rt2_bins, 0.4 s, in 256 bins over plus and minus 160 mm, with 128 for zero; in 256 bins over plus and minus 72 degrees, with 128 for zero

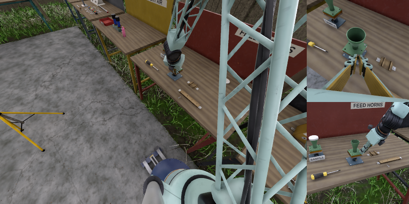R 768 389 116, 55 -2 -83, -4 -100 0, 8. Camera 43 242 710, 49 25 -84, 45 -89 0

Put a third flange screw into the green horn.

0 128 128 124 128 128 128 255
